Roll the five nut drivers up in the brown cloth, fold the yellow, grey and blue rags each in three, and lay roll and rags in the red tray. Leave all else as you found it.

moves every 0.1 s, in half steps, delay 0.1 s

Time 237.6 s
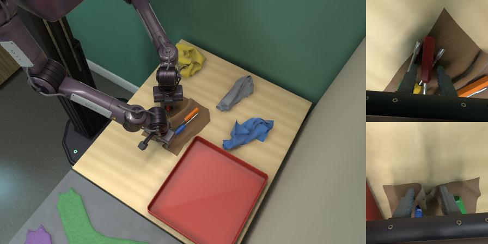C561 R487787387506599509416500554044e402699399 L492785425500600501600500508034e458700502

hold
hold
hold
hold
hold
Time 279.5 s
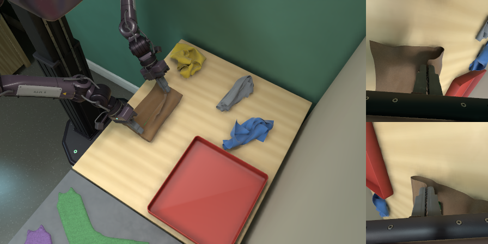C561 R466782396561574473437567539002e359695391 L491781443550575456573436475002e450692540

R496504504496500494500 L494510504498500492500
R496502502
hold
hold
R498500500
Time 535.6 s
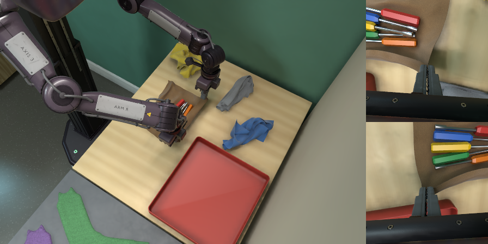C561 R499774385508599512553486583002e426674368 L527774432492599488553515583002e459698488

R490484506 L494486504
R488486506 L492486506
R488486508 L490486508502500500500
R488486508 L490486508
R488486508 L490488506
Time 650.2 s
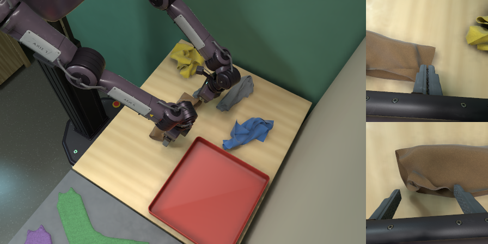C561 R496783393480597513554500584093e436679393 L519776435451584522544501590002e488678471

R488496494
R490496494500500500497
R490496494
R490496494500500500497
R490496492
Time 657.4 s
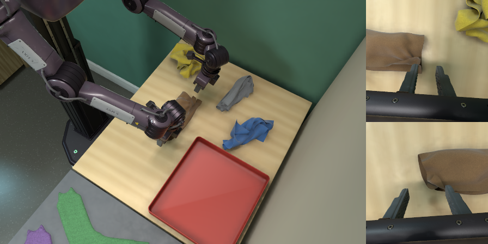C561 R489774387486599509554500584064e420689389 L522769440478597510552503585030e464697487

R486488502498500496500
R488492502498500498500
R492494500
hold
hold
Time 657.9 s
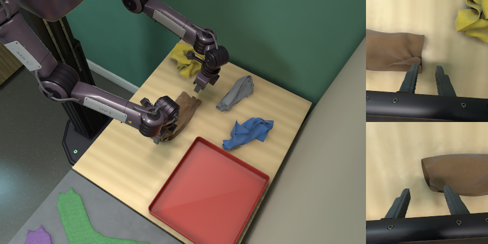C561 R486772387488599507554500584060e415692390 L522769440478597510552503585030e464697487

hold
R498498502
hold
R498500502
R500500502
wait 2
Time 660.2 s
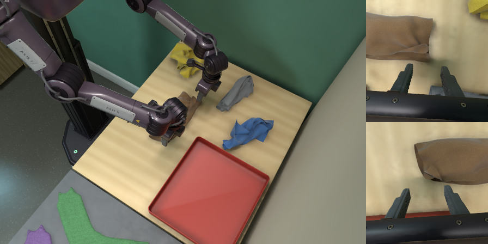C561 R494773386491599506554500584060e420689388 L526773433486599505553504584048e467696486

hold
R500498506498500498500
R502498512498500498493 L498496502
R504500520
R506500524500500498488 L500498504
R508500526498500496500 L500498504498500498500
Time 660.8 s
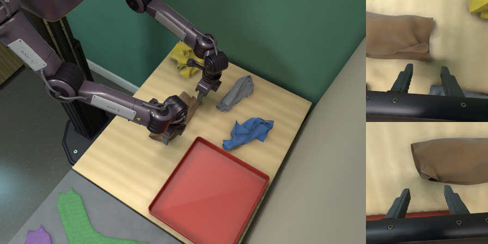C561 R495773388492600505554500584060e420689389 L526772433486599504553504585048e467696486

R506502528498500496490 L500496504
R504502528498498496500 L498498504
R504502524498500496494 L500496504498500500497
R504504520498500496500 L502496504
R504506518498500498495
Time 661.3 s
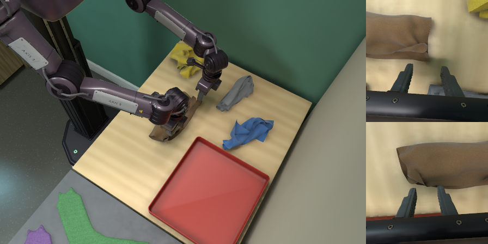C561 R497774395495600503553500585036e419690391 L527772434487599503553504584048e466696487

R504504518498500498500 L500498504
R504504516498500496500 L502498506
R500506514498500496500 L500498506498498498500
R500508512498500496496 L500498504498498498497
R500508512 L498498506498500500500
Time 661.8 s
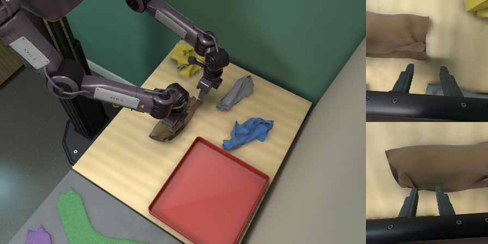C561 R498776399498600501554500584031e419691392 L528772435487599502553505585045e466696488

R500510510498500498500 L500498506
R500512508498500498500 L500500506498500500500
R498512506498500498500 L500498506
R498508506 L498498506498500498500
R498506504500500498500 L498498504498500498497
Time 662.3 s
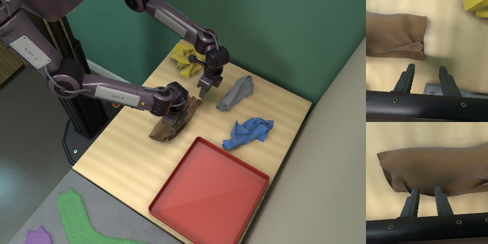C561 R499780402499600500553501585027e419691393 L528772436487599500553506585042e465697489

L496498502500500500500
hold
hold
hold
R496498500 L498498500
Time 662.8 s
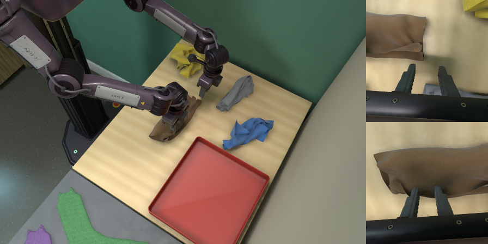C561 R499781402500600500553500585027e419691393 L528772437488599500553507585039e465697489

hold
hold
hold
R498498500
hold
R498498498
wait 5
R498500500
R498502500
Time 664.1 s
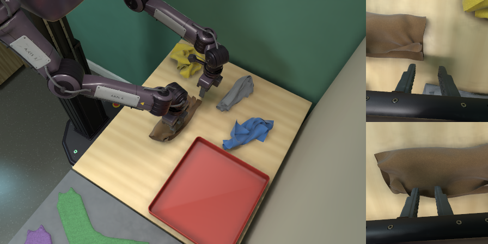C561 R499781402500600500553500585027e419691393 L528772437488599500553507585039e465697489

R498502502
hold
R496502500
R496502500
R498502500
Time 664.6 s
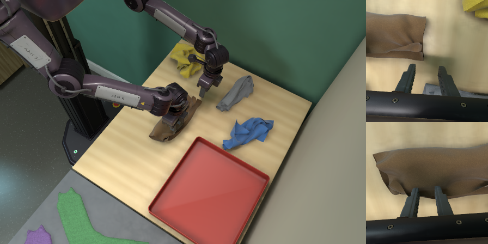C561 R499782402500600500553500585027e420691393 L528772437488599500553507585039e465697489

R498502500
R498502500
R496502502
R498502502
R496502500
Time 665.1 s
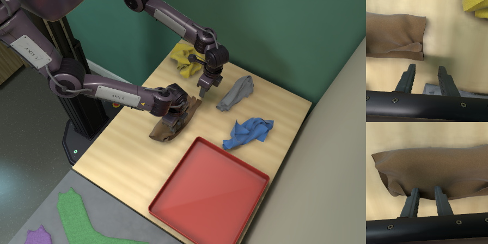C561 R499783402500600500553500585027e420690393 L528772437488599500553507585039e465697489

R498502500
R498502500500500500497
R498502502
hold
R496502500502500500508
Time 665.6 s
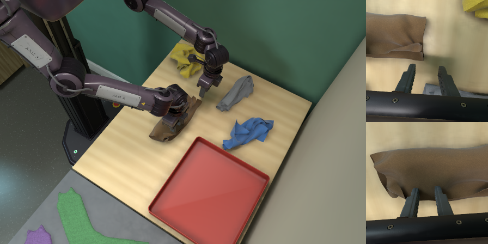C561 R499783402500600500553500585027e421690393 L528772437488599500553507585039e465697489

hold
hold
hold
hold
R494502500
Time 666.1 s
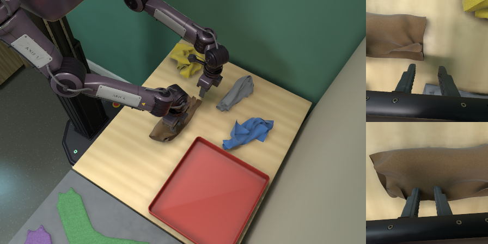C561 R499783402500600500553500585025e421690393 L528772437488599500553507585039e465697489

hold
hold
hold
R494502500
R492502502
R490502504
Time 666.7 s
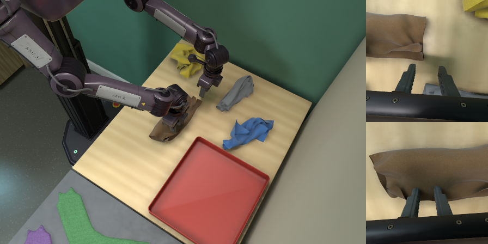C561 R499783403500600500553500585025e421690393 L528772437488599500553507585039e465697489

R488502504
R488502504
R488502504
R488502504
R490504504
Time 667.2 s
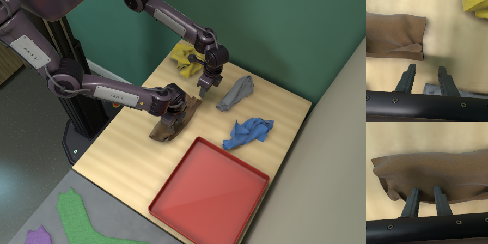C561 R497783403500600500553500585025e419691393 L528772437488599500553507585039e465697489

R490504504
R488504504500500500500
R488502504
R488504504
R488504504
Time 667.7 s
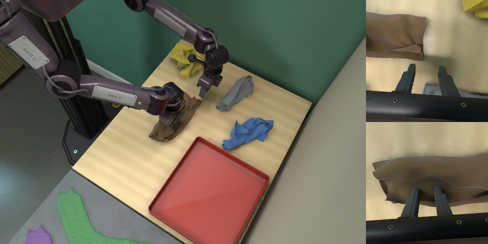C561 R496783404501600500553500585025e417692393 L528772437488599500553507585039e465697489

R486502504
R488504504
R490504504
R488502506
R488504506
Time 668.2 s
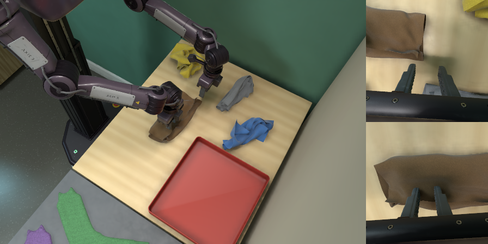C561 R494783405501600500553500585025e415693393 L528772437488599500553507585039e465697489

R488504504
R488502504
R488504504
R490504504
R488504504
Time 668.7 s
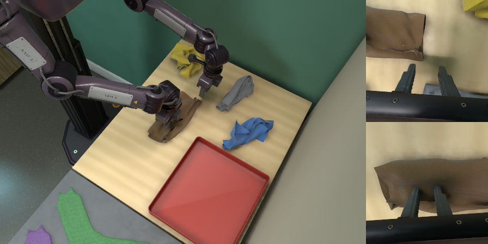C561 R493784406501600500553500585025e413694393 L528772437488599500553507585039e465697489

R488504504
R490504504
R492504502
hold
hold
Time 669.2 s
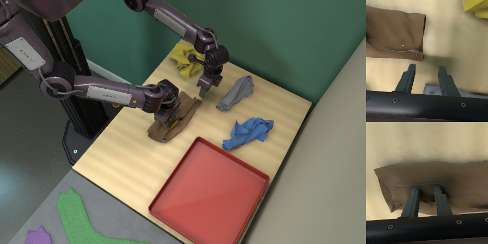C561 R492784407501600500553500585025e412694393 L528772437488599500553507585039e465697489

hold
R496498500
R494498500
R494494500
R496488498
R498486498
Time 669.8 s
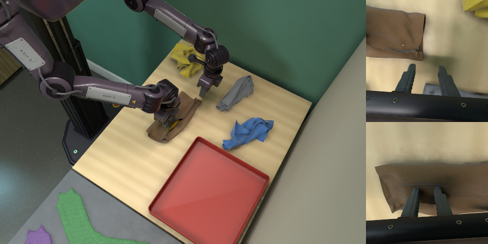C561 R491783407500600500553500585025e412695394 L528772437488599500553507585039e465697489

R496486500500502502505
R496486498
R498484498502500502512
R498486492504500504500
R498486488504500504509
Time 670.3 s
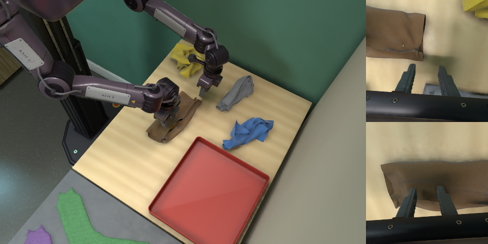C561 R491779407498600501554500584037e411695394 L528772437488599500553507585039e465697489

R498486482502500504500
R496486480502500504507
R496486476504500506500
R496488474504500506506
R496488472502500504500
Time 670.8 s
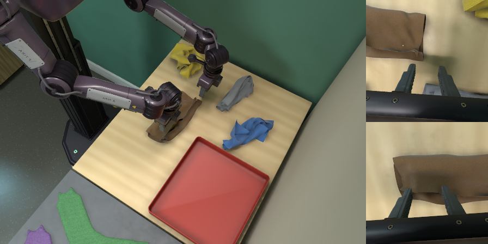C561 R491776401494600504554500584057e413694395 L528772437488599500553507585039e465697489

R496490472502500504500
R496492476
R496494484
R496496492
R496496498500500500503
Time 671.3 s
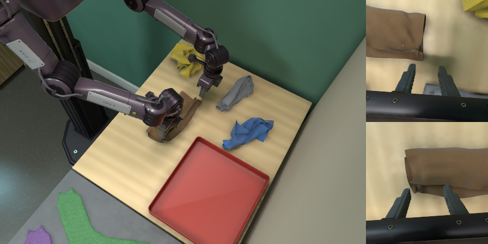C561 R491774395491599506554500584058e415693393 L528772436488599500553507585039e465697489

hold
hold
hold
hold
hold
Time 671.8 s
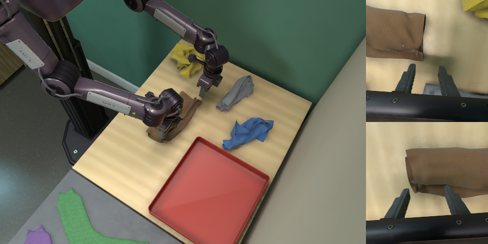C561 R491774395491599506554500584061e415693393 L528772437488599500553507585039e465697489

hold
R496498498
R494498494
R490498488
R488498484
R488498484500498500500
R488496484
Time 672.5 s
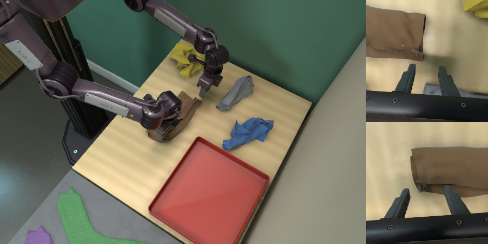C561 R489774392491599506554500584061e414693392 L528772437488599500553507585039e465697489

R488496482
R488496484
R490498488
R494498492
R496498496
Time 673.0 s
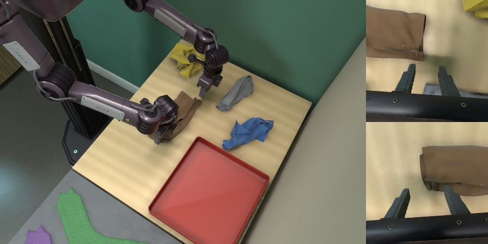C561 R487773388491599506553500585061e412694391 L528772436488599500553507585039e465697489

hold
hold
hold
R502500506 L498498500
R508500512498502498497 L496498498498500498503
R516500516498504496500 L494500496498500496500
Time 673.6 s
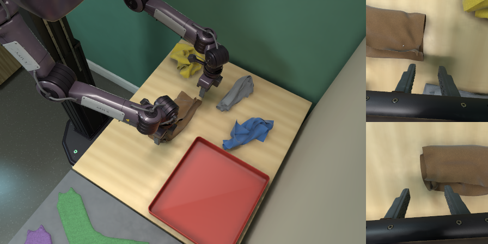C561 R487774388491599506553500585061e412694391 L528772436488599500553507585039e465697489

R520502520496506496500 L490504494498500494504
R522504522496506494500 L492506494498500492500
R524506524496506494497 L492508494496500494506
R522506522496506494500 L492508494496500494500
R522506522496506492500 L492508494498500494500
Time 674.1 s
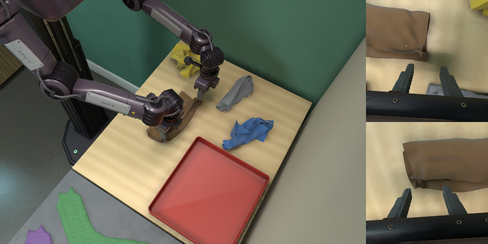C561 R493775394496600502558500582055e414693392 L526774434493600497553506585045e463698491

R518508520496508494500 L492508496498500492500
R516508518496508494497 L492508496496500492503
R514506514496506492500 L494510496496500494500
R510506512496506492500 L494510498498500494500
R506508510496506494500 L496510498498500492500
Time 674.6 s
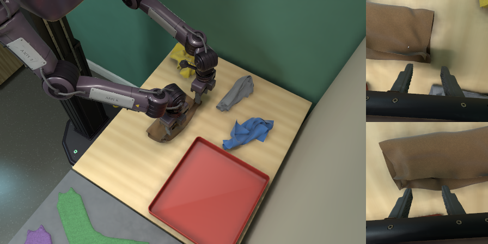C561 R498777398502600499563500578052e415693393 L525777433500600495554505584048e461699495

R504510508496506494500 L496510498496500494500
R502510504 L498510500498500496500
R500510502498502498500 L498512500
R500512500 L498514500500500498500
R496516500 L498514502
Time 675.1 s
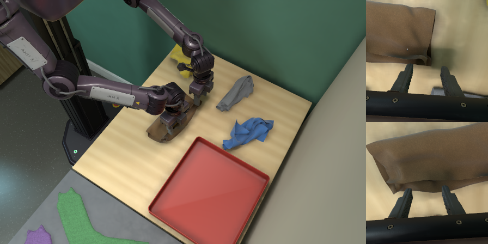C561 R500781400505600496566500575052e415693393 L525780433504600494554503584048e461699497

R496516502 L498514502
R496516502 L498514500
R498514502 L498514500
R496512502 L498512500
R496510500 L496510500
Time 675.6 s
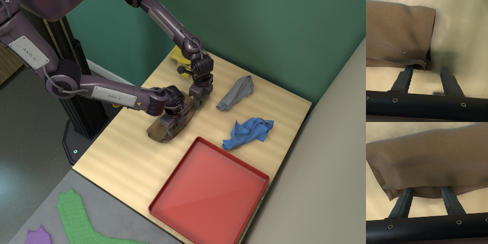C561 R500785400505600496566500575052e417692393 L525785433504600494554503584048e462699497

R496508500 L496506500
R498502500500500498497 L498502500
R500500500500500500496
R500500498500500500509
R502498498 L500500500
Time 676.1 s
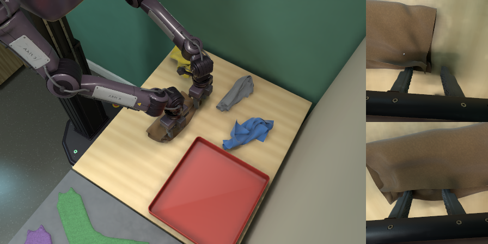C561 R500787400505600496566500575052e418692394 L525786433504600493554504584048e463699496

R500498496 L502500498
R502496496 L504500498
R504498496 L504498496
R506498496 L504498496
R506498494 L506498496
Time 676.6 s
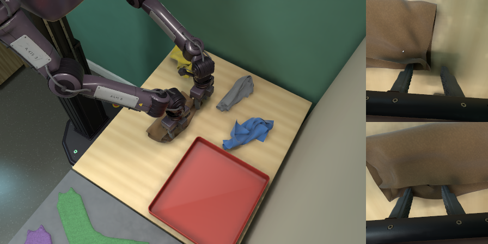C561 R501787399505600496566499575051e419691394 L526786432504600493554503584048e464698495

R506498492 L506498496
R508498492 L506498494
R508498490 L508496494
R508498490 L508496494
R510496490 L508498494
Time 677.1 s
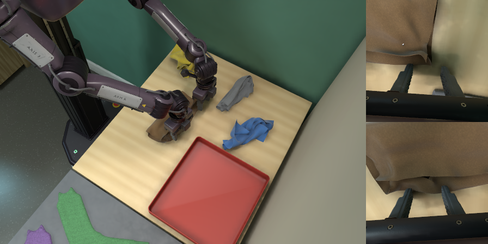C561 R504787396505600496566500575051e423689394 L528786431504600493554503584048e466697493

R510496492 L510498492
R510498490 L510498492
R510498488 L508498494
R508498490 L508498494
R508496492 L504498496
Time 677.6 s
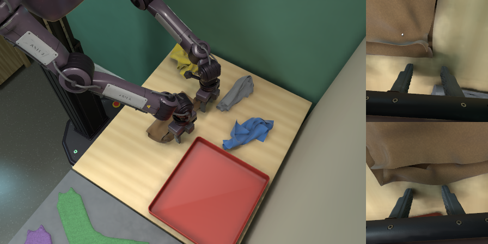C561 R507787394505600496566499575051e428686394 L532786429504600494554503584048e469696490

R504496494 L502496496
R500496498
hold
L498498500
hold
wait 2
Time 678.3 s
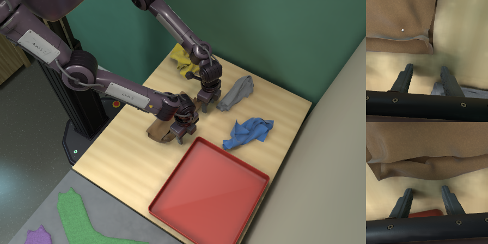C561 R509787393505600496566499575051e430684395 L533786428504600493554503584048e471695489

hold
hold
R494496500
hold
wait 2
R496492500500496500500 L498496502
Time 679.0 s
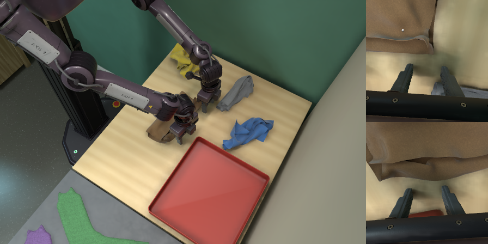C561 R508787393505600496566499575051e430684395 L533786428504600493554503584048e471695489

R494488500500488500497 L496494504
R492484500500482500500e502496488 L496490506500500502500
R490480500500476502500 L496486506500500502497
R490476500500472502500 L498484506
R490478500500470502497 L498486508500500502500
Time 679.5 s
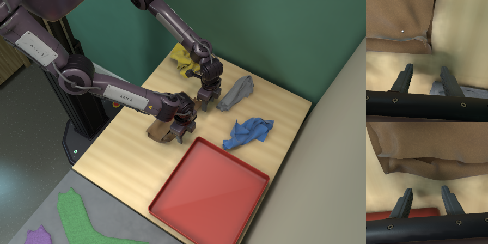C561 R508784393505600497553500585048e428685392 L532784429503600493554504584048e470696490

R490480502498468502500 L496486508
R492480502498468502500 L496486506500500502495
R490484502500470502500 L496486506500500502500
R490486502500470502500 L496486506500500502500
R490490502500470502497 L496488506500500502500
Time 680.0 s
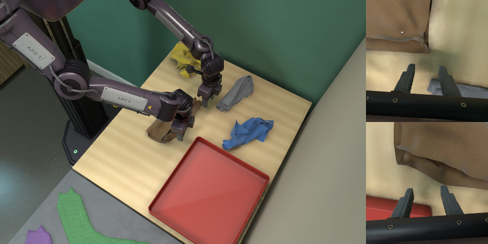C561 R506779393505600497526502596047e426685388 L532781431501600493554505584041e468696491

R492494504500470500500 L496490506500500502500
R492498506500470500500 L496490506
R490498506500470502500 L498490506500500502497
R488498504498470502500 L498490506
R488498504498472500500 L496490506
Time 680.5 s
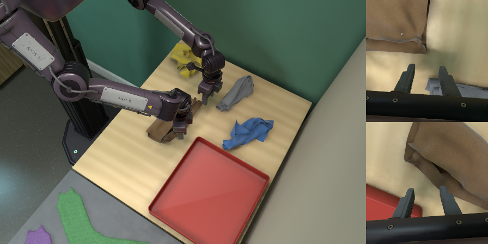C561 R504778394504600498498502600044e426684386 L532778432499600493554506584041e467697492

R488498506500472500500 L496490508502500502500
R488498506500470502500 L498490506
R490498506500470502500 L498490506500500502500
R490500506500472502500 L496492506500500502497
R490500506500472500500 L496492506
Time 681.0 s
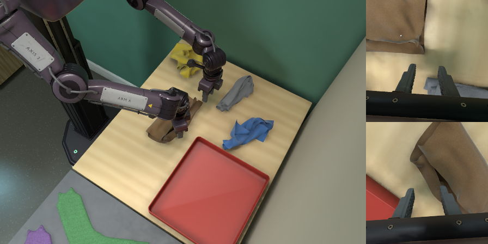C561 R502779396503600498470503595044e426684384 L531776434497600494553507584035e466697492

R490498504498470500500 L496492504
R492498502498470502500 L496492504500500502500
R494498502500474502497 L496494504
R496500502500482500497 L498496502
R496502500500490500497 L496496502
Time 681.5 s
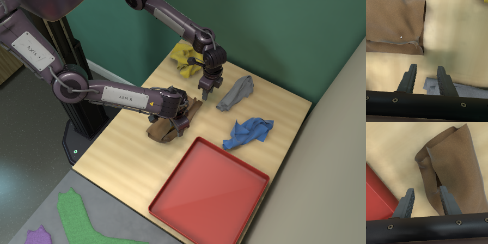C561 R500779396503600498446503584044e426683383 L531775435496600494553507584035e465698492

R496504502500496500497 L494494502
R496506502500498500497 L494494502
R496510500 L496494502
R498512500
R498516500 L496496502
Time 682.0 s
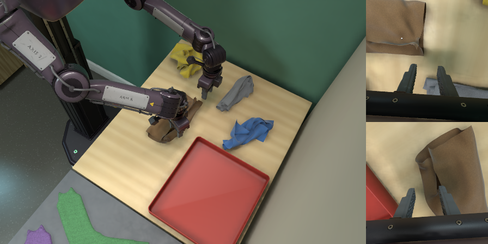C561 R500781396503600498443503582041e427682383 L530774435496600494553507584035e464698492

R498516502
R496516502 L496496502
R496514500
R496512500
R496508502 L496498500
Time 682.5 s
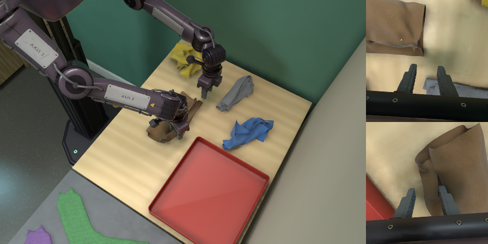C561 R500786396503600498443503582041e429682386 L530773435496600494553507584035e463698493

R496504502
hold
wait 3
R498498500
R500498498
R502498496
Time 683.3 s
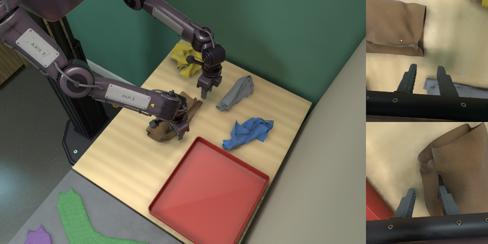C561 R500787397503600498443503582041e429682387 L530773435496600494553507584035e463698493

R502498494
R502498494
R504496494
R504498494
R502498494
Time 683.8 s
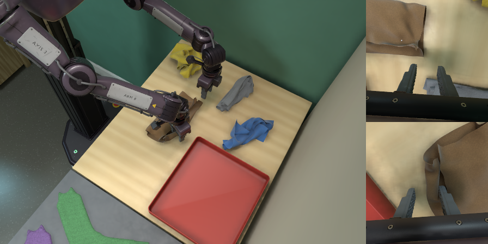C561 R502787395503600498443503582041e431681388 L530773435496600494553507584035e463698493

R502498494
R502496494
R502496494
R504498494500500498497
R504498494500500498497
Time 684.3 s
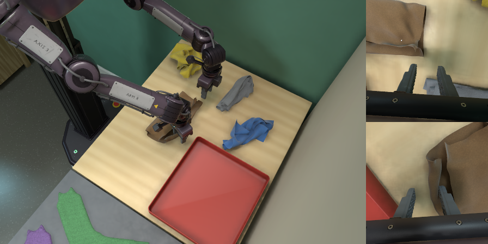C561 R503787393503600499443503582041e433679389 L530773435496600494553507584035e463698493

R502496494
R502496494
R504498494
R504496492
R504496492
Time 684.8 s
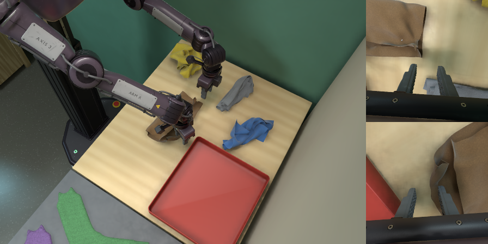C561 R506787391503600499443503582038e436677391 L530773435496600494553507584035e463698493

R502498494
R500496496498500500497e512490514
R498496496e504496506
R498498496500500500497e502500504
Re502498502 L498498500
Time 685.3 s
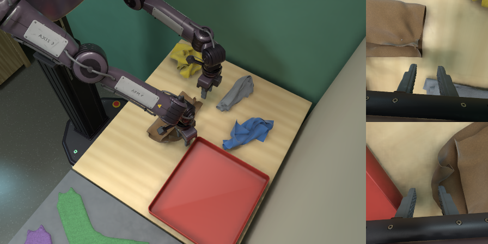C561 R507787390503600498443503582038e440675394 L530773435496600494553507584035e463698493

hold
hold
hold
hold
hold
